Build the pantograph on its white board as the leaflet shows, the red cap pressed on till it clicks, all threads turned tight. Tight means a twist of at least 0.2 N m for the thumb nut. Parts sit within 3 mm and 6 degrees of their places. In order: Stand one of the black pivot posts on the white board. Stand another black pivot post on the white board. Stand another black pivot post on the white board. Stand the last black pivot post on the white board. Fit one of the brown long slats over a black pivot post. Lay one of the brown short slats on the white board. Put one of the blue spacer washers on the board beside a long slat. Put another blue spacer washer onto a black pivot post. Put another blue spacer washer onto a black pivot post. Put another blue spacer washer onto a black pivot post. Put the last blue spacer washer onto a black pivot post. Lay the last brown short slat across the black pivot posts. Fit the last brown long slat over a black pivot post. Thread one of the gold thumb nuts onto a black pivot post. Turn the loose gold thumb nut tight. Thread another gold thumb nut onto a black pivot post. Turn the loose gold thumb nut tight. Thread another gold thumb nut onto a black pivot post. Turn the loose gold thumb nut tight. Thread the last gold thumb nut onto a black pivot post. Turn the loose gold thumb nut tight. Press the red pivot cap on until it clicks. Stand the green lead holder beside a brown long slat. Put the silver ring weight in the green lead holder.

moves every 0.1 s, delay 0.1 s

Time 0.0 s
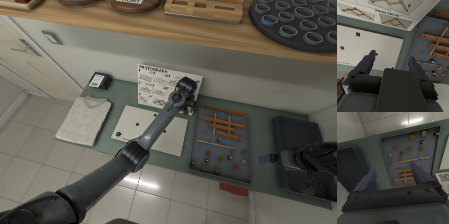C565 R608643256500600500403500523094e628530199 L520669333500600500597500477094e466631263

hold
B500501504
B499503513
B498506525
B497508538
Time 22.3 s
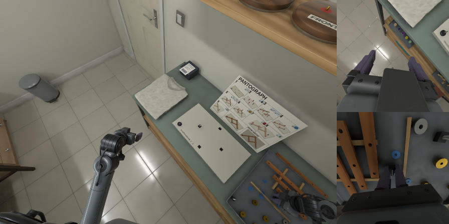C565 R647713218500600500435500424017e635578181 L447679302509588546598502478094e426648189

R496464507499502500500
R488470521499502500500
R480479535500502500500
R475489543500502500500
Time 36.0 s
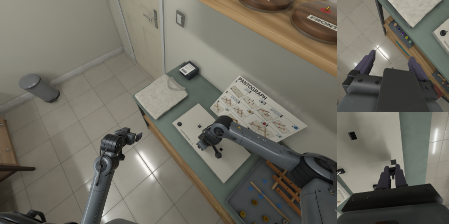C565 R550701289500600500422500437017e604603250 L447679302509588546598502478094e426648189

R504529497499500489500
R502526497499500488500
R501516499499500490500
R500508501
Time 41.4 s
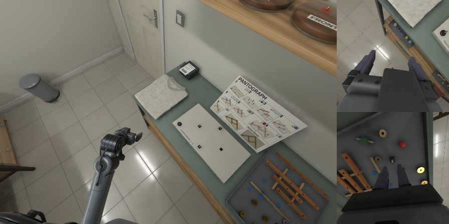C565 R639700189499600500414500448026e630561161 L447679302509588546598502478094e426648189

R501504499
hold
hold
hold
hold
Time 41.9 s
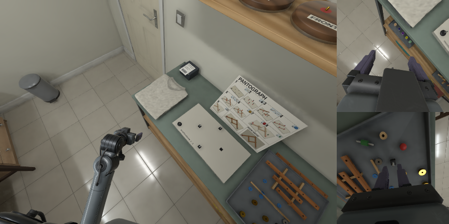C565 R640702188500600500414500449026e631562162 L447679302509588546598502478094e426648189

R500508501
R501516501500499500500
R500523500
R500525499
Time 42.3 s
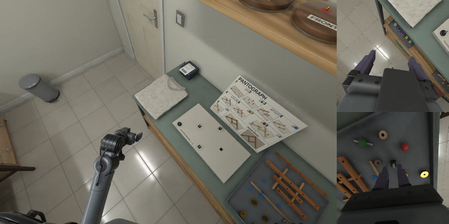C565 R640707189500600500415500448026e632564164 L447679302509588546598502478094e426648189

R500520500
R500512501
R500505500
R500502499
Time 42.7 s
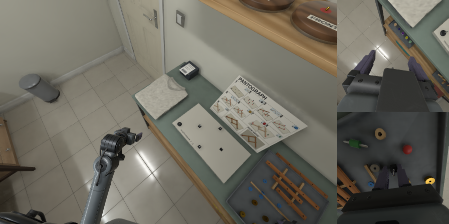C565 R640714189500600500415500448026e634571170 L447679302509588546598502478094e426648189

hold
R500500500500500500491
hold
hold
hold
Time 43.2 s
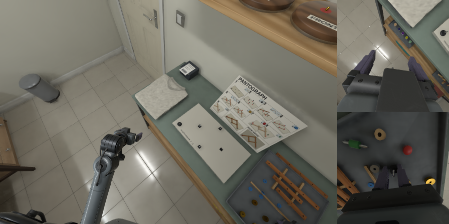C565 R640715188500600500415500448026e634571171 L447679302509588546598502478094e426648189

R500500500500500500491
R500500500500500500492
R500500500
R500500500500500500492
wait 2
R500490500
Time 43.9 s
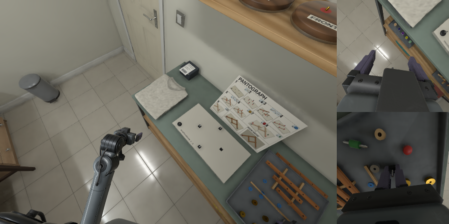C565 R640714189500600500415500448017e634571171 L447679302509588546598502478094e426648189

R500478501
R499468503500499500500
R495463509
R487469524500499501500e493486484
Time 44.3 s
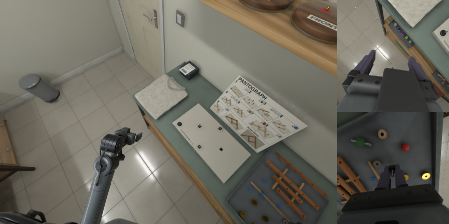C565 R640706189500600500415500447017e632565165 L447679302509588546598502478094e426648189

R478480538500498501500e499499497
R474491546500498500500e505510511
R473497547e508516519
R473500547500499500500
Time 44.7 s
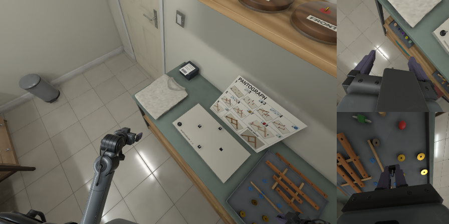C565 R632695201500600500416500446017e632562161 L448678301509588546598502478094e427647188

R473500547500498500500
R473500547
R473500547500498500500
R474500546
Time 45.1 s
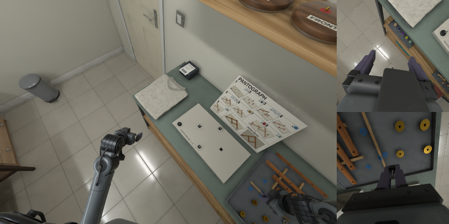C565 R620696224500600500417500444017e635572175 L447679302509588546598502478094e426648189

R474500547500499500500
R473500547500498500500
R473500546
R473500546500499500500
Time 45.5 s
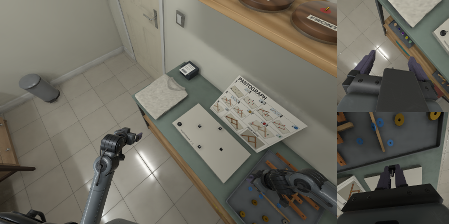C565 R608696245500600500419500442017e636582192 L447679302509588546598502478094e426648189

R474500546500499500500e491514548
R473500547500498500500e488513548
R474500546500498500500e484515546
R475502543e483512542
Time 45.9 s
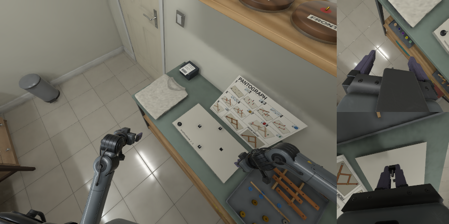C565 R596696266500600500420500440017e632589213 L447679302509588546598502478094e426648189

R477503540500499500500
R482506532500498500500
R487509522
R493509512
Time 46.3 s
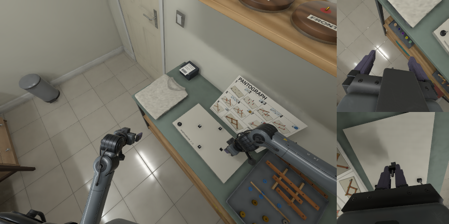C565 R586697283500600500421500438017e624594230 L447679302508588546598502478094e426648189

R497507505
R500504501
R500501500
hold
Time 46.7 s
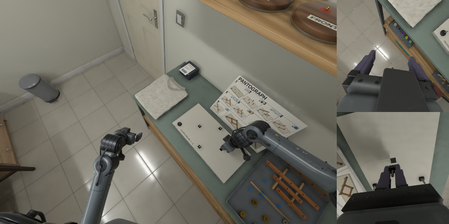C565 R584700286500600500422500438017e621596233 L447679302509588546598502478094e426648189

hold
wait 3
R502515498500499494500
R504529497499499489500
R501527498499500489500
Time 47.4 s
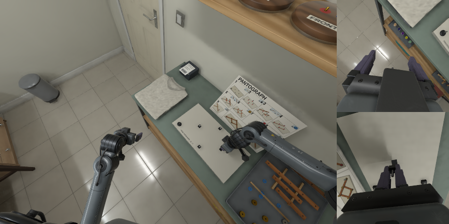C565 R585705285506600499422504437017e620597234 L447679302509588546598502478094e426648189

R500517499499501490500
R500509500
R499504500500500498500
R497501500
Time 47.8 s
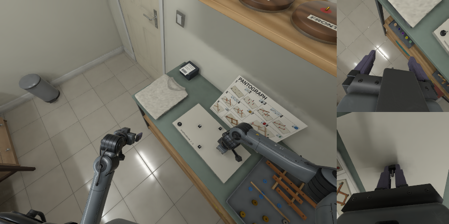C565 R585712285517599498423512438017e613603240 L447679302509588546598502478094e426648189

R496501500
R497502500500500504500
R499502500501500508500
R501502500501500511500
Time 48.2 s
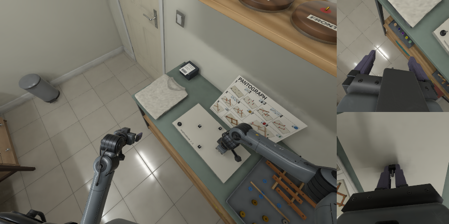C565 R584712285514599498422510438017e613603240 L447679302509588546598502478094e426648189

R502502501501500512500
R502503501501500508500
R502503500501500503500
R501502501
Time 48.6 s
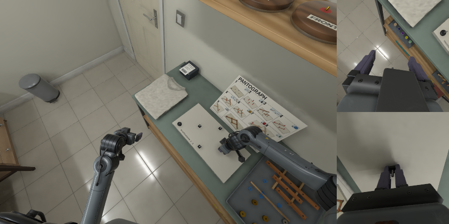C565 R584713285500600500422500438017e617603234 L447679302509588546598502478094e426648189

hold
hold
R501502501500500500510
R501502501500500500509
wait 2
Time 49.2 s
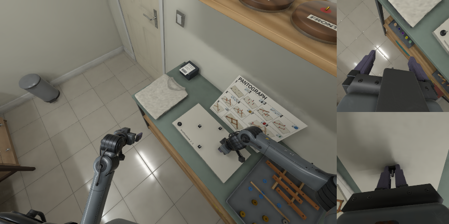C565 R584713285500600500422499438017e618603234 L447679302509588546598502478094e426648189

hold
hold
hold
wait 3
R503491502
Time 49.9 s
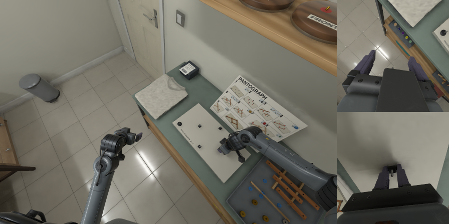C565 R583713285499600499422499438025e618603234 L447679302509588546598502478094e426648189

R504479502e507487499
R506468499
R511463494
R525471486
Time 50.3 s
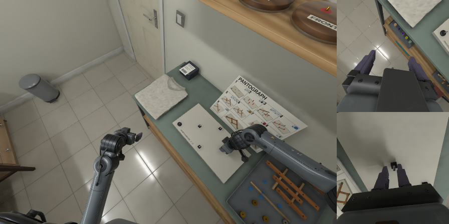C565 R585705285500600500422500438026e621598232 L447679302509588546598502478094e426648189

R540483479500499500505
R548492474
R549498474
R548500474
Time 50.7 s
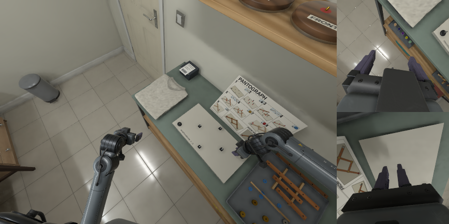C565 R601696277500600500422500437026e629590219 L447679302509588546598502478094e427648189

R548500475
R549500474e508487473
R549500474e506488476
R549500475500499500500e505489477
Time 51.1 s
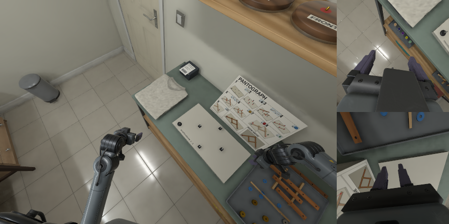C565 R622696265500600500422500437031e634585206 L447679302509588546598502478094e427648189

R549500475
R549500475
R548500474
R548501474
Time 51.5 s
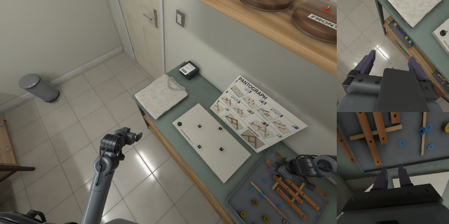C565 R644695254499600500423500436031e636581196 L447679302509588546598502478094e427648189

R548500474
R545502476500499499500
R541505479
R532509484
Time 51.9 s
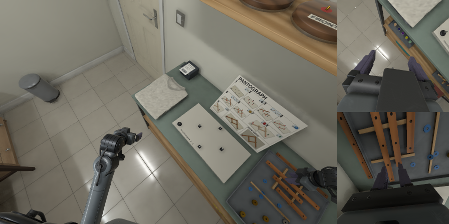C565 R665696243500600500423500436031e636580193 L447679302509588546598502478094e427648189

R523512488
R512512494
R504509497
R501504500
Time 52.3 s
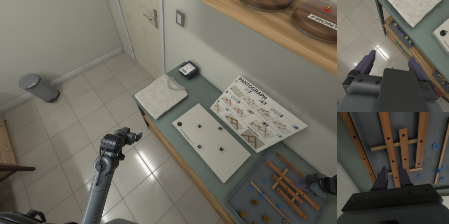C565 R676700237500600500424500436031e635584196 L447679302509588546598502478094e426648189

hold
hold
hold
hold
R500510500
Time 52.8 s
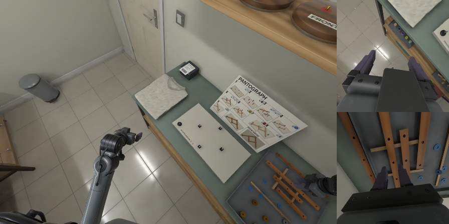C565 R676702237500600500424500436031e635584196 L447679302509588546598502478094e426648189

R501519500
R500523500
R500521500
R500516500
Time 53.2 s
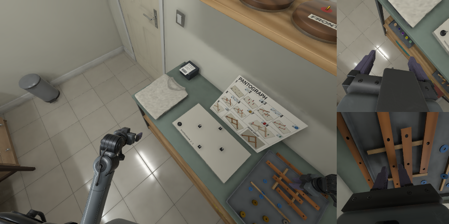C565 R676709238500600500423500436031e634589200 L447679302509588546598502478094e426648189

R500510499
R500505499
R500502500
R500501501
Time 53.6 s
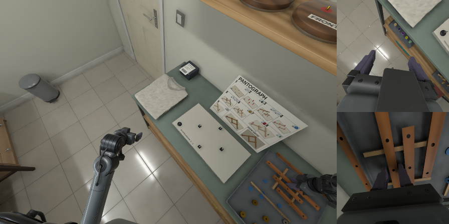C565 R676713237500600500423500436031e633592202 L447679302509588546598502478094e426648189

hold
hold
R500500500500500500469
hold
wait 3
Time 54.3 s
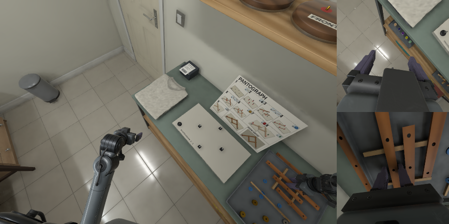C565 R676714237500600500424500436031e633592202 L447679302509588546598502478094e426648189

hold
hold
hold
R500489500
R500477500
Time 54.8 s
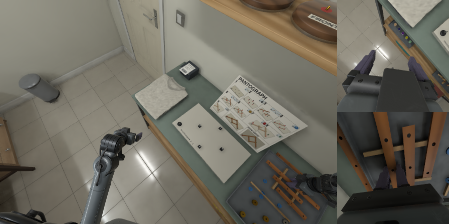C565 R676714237500600500424500436022e633592203 L447679302509588546598502478094e426648189

R497467502500497500500
R490463508500494501500e506474485
R476471517500493501500
R463483526500493500500
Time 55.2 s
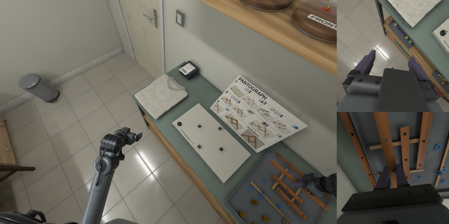C565 R674700239500600500426500432022e635583196 L447679302509588546598502478094e427648189

R456493530499493500500
R456497532500493500500
R456499532500493501500
R456500531500493501500
